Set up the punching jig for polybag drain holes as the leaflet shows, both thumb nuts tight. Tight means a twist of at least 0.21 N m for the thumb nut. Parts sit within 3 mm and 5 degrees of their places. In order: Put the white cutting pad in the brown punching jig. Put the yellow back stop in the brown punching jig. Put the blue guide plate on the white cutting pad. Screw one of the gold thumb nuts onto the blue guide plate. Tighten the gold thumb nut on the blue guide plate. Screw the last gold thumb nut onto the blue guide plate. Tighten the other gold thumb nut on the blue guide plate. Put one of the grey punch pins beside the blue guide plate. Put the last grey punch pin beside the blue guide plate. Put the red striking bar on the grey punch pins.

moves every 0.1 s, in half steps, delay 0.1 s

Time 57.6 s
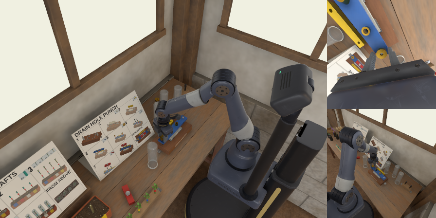C546 R505796474501600500569499427038e565680459

R502498501500396500500
R502500501502402501500
R503500500502440501500
R503498500500478500500
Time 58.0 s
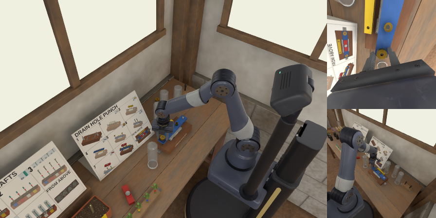C546 R505796475500600500600500490038e565680459

hold
R502498501500500500485
hold
hold
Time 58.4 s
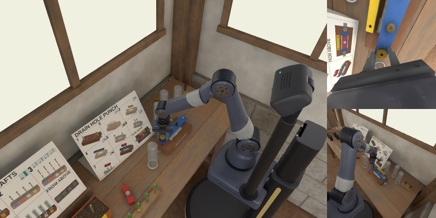C546 R505796475501600500600499495028e565680459

hold
R500500500500508500500
R500500500499544502500
R500498500499582502500
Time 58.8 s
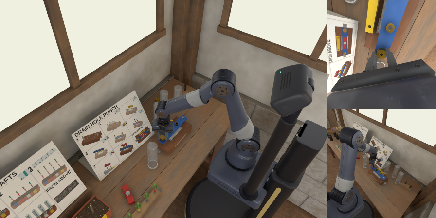C546 R505796475501600500599499489028e565680459

R500498500500602500500
R500498500500604500500
R500498500500606500500
R500498500500604500500
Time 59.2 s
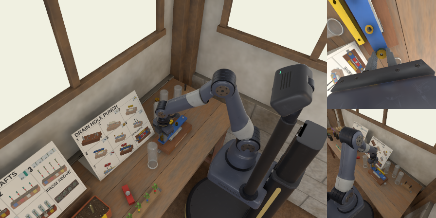C546 R505796474501600500565500424028e565680459

R500498500500604500500
R500498500499604502500
R499498502499606502500
R499498502500604500500
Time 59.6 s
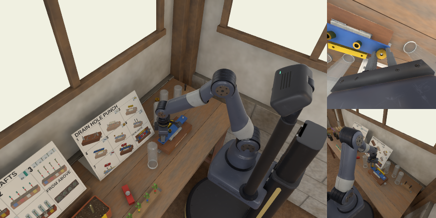C546 R505796474501600500492500400028e565680459

R499498502500606500500
R499498502499606502500
R499498502499604502500
R500498503500604500500
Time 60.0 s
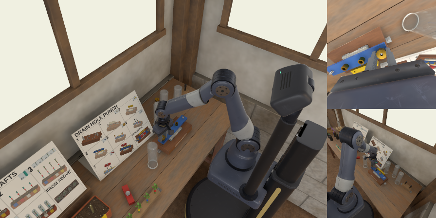C546 R505796474501600500418500443028e565680459

R500498503500604500500
R500498503500606500500
R500498503500606500500
R500498503500604500500
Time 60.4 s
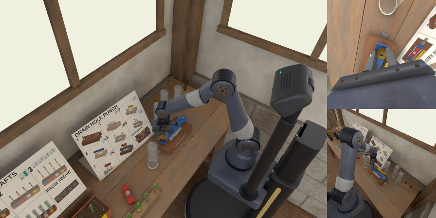C546 R505796474501600500400501509028e565680459

R500498503500602500500
R500498503500604500500
R500498503500604500500
R502498501500604500500
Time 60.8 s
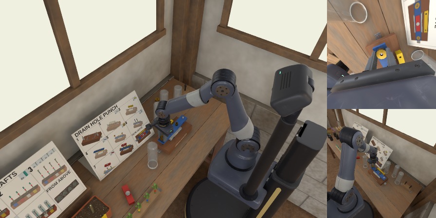C546 R505796474500600500436500577028e565680459

R502498501500604500500
R502498501500596500500
R502498501500560500500
R502498501500520500500
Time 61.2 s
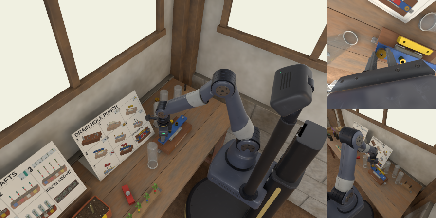C546 R505796474500600500502500600028e566680459

hold
hold
R502498501500500500510
hold
hold
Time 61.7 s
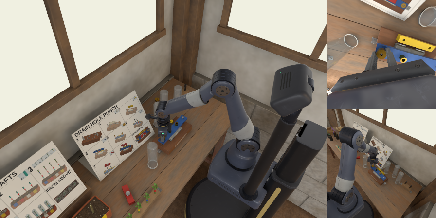C546 R505796474500600500506500600030e565680459

hold
R502498501500492500500
R502498501500456500500
R503498500500418500500
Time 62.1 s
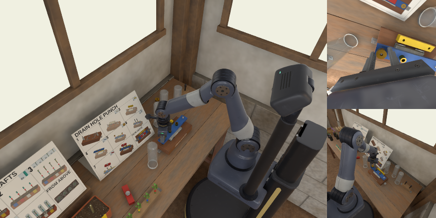C546 R505796475500600500504500600038e565680459

R503500500500400500500
R503500500500396500500
R502498501500396500500
R502498501500396500500
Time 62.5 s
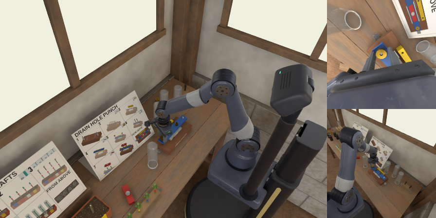C546 R505796474500600500432500574038e565680459

R502498501500394500500
R503500500500396500500
R503500500499396502500
R503498500499396502500
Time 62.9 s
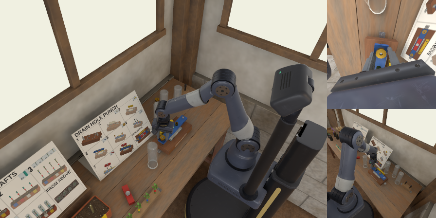C546 R505796474500600500400500503038e565680459

R502498501502396501500
R500498500502398501500
R500500500500396500500
R502500501500394500500
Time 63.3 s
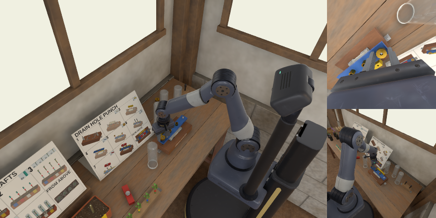C546 R505796474500600500420500440038e566680459

R502498501500394500500
R503498500500396500500
R503498500500396500500
R503500500502394501500
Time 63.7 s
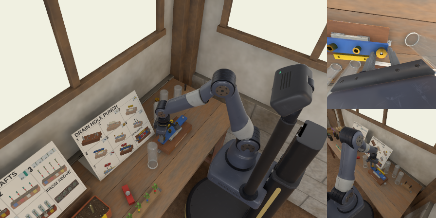C546 R505796474500600500486500401038e565680459

R502498501502396501500
R502498501500396500500
R502498501500396500500
R502500501500394500500
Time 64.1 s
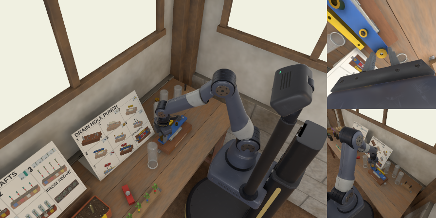C546 R505796475501600500568499427038e565680459

R503500500502394501500
R503500500502402501500
R503498500500440500500
R502498501500478500500
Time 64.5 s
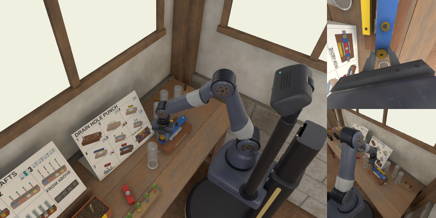C546 R505796474500600500600500490038e565680459

hold
R502498501500500500485
hold
hold
hold
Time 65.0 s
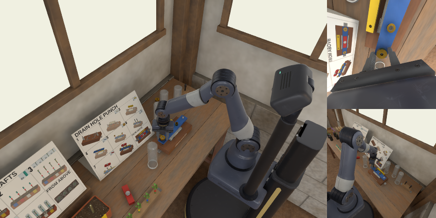C546 R505796475501600500600499495038e565680459

hold
hold
R500500500500508500500
R500500500500546500500
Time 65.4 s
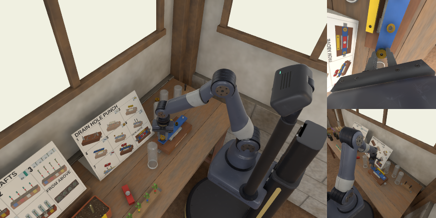C546 R505796475501600500600499494028e565680459

R500500500500584500500
R500500500500602500500
R500500500500606500500
R500500500500608500500
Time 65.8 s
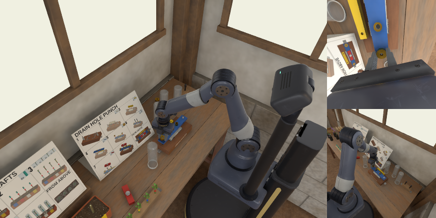C546 R505796475501600500578499437028e565680459

R500498500500608500500
R500498500500608500500
R499498502499608502500
R499498502499606502500
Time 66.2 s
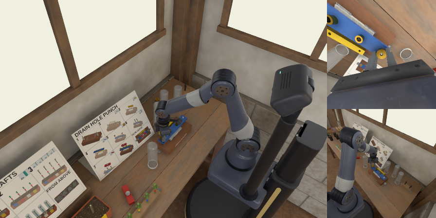C546 R505796474501600500519500402028e565680459

R499498502500608500500
R499498502500608500500
R499498502500608500500
R499498502500606500500
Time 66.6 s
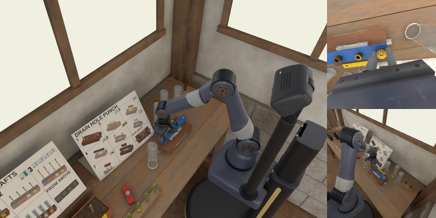C546 R505796474501600500442500418028e565680459

R500498503500608500500
R500498503502608501500
R500498503502608501500
R500498503500608500500
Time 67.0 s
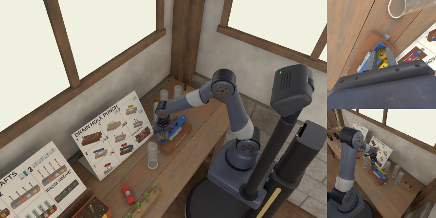C546 R505796474501600500401501484028e565680459

R500498503500606500500
R500498503500608500500
R500498503500608500500
R500498503500608500500
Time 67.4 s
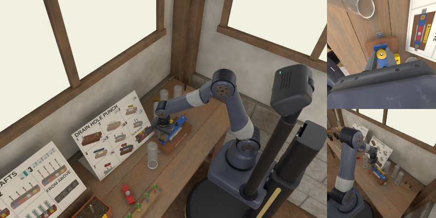C546 R505796474500600500420500560028e565680459

R502498501500602500500
R502498501502564501500
hold
R502498501500504500500
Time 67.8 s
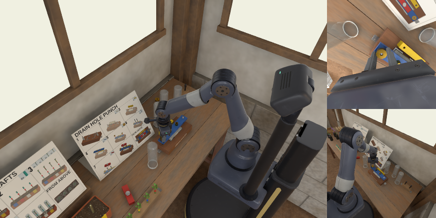C546 R505796474500600500474500596030e566680459

hold
R502498501500502500511
hold
hold
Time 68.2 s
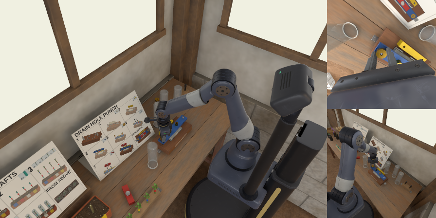C546 R505796474500600500476500597034e566680459

hold
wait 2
R502482501
R500458503500498500500
R496430515500492500500
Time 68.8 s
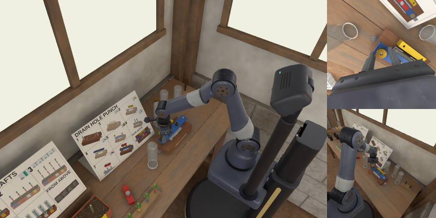C546 R504794475500600500476500597040e568679459

R491414529500484500510
R481410554500480500500
R471420575500478500512
R464434590500476500500
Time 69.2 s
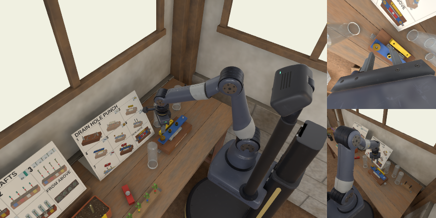C546 R502778481500600501466499594049e572677460

R461448596500476500500
R462460601500476500500
R464468608500476500500
R466476612500474500500
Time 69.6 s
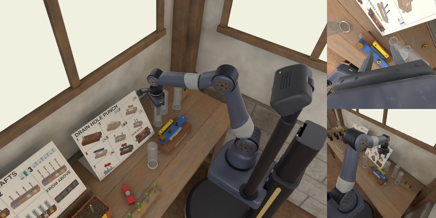C546 R493766501500600500450500587052e567681468

R471482612502474501500
R479490613502474501500
R485498618502470501500
R495510618503468500500
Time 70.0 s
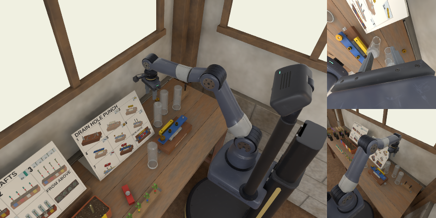C546 R487762526500600499434500575052e558691481

R507522616503466500500
R521536606502466501500
R531552599500464500500
R533568582502466501500
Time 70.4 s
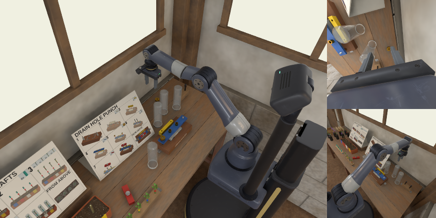C546 R488767551500600500417500556052e552706496

R533584570502468501500
R529596553500472500500
R522604536500478500500
R511600517502486501500
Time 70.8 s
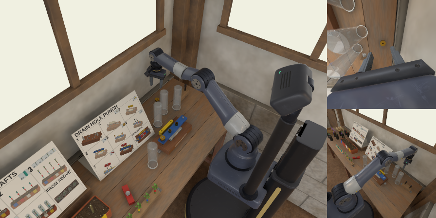C546 R494785567500600499406500535052e553716506

R505588507502492501500
R500560500
R501538498
R501516498
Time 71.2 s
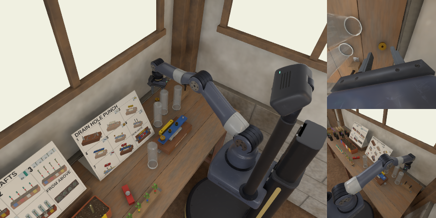C546 R496804569500600499404500528052e552722509

hold
hold
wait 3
R500496497
hold
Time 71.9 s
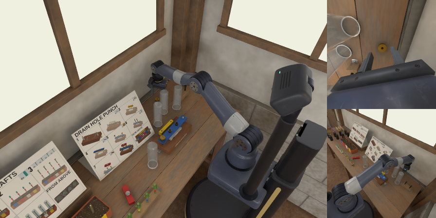C546 R496806569500600500404500528052e551723510

hold
hold
R502510501
R500524503
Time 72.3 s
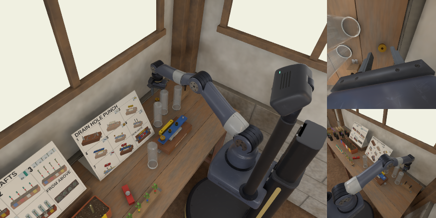C546 R495806569500600500404500528052e551723509

R500540503
R500548503
R502540501
R503522500
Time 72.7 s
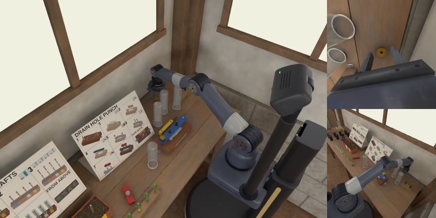C546 R495816570500600499404500528052e550728511

R501510498
hold
hold
R503496500500500500460
